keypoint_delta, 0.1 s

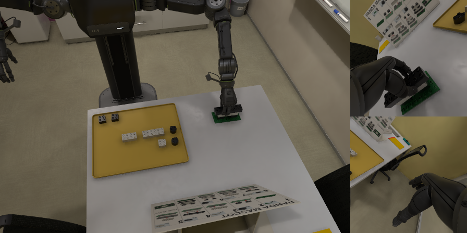R -597 651 671, 0 100 0, 20 0 -98, 81, tips 13 -10 103, 18 89 104, 3 90 105, -11 90 102, -24 88 86. L 231 898 679, 0 100 -2, -17 2 99, 26, tips 12 -19 104, 20 -58 105, 5 -57 105, -8 -36 47, -18 -35 43. Base. Camera 1709, 1 81 58, 100 -1 0

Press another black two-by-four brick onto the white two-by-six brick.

R501500498500500501500500501t500500500i500500500r500500500 L500503500502500488497501514t501500500i500501500m500501500r500501500l500500500 B500500500
